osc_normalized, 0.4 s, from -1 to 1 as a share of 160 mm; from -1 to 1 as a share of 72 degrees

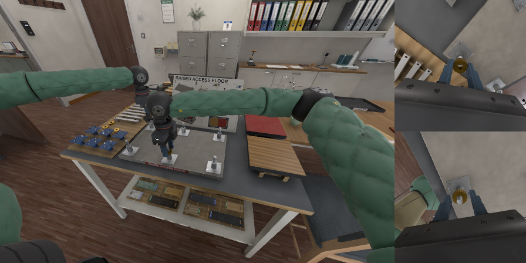R 514 228 55, 0 0 -100, 100 -9 0, 42. L 719 423 85, 0 -1 -100, -88 -48 0, 30. Base. Camera 147 24 455, 78 17 -60, 21 -98 0

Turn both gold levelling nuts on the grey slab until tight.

[0.000, 0.000, 0.000, 0.000, 0.000, 0.000, 0.24, -0.003, -0.012, -0.029, 0.007, -0.005, 0.000, 0.63, 0.000, 0.000, 0.000]
